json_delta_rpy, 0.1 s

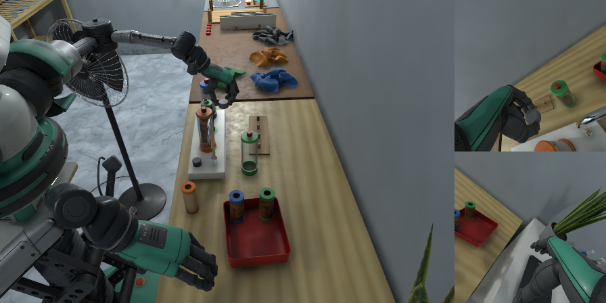R 421 -251 304, 0 0 -100, 100 0 0, 96, tips 15 -12 123, 21 106 124, 4 106 125, -13 107 122, -28 104 102. L 493 362 245, 0 0 -100, -99 -13 0, 27, tips 15 -25 124, 21 -68 125, 3 -67 126, -12 -62 122, -28 -64 109. Base. Camera 532 -521 806, -3 75 -66, 100 0 -4

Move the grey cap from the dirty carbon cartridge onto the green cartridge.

{"left": {"position": {"x": -9.8, "y": 22.1, "z": -2.6}, "rotation": {"roll": -0.1, "pitch": 0.1, "yaw": 0.0}, "grip": 0.13}}
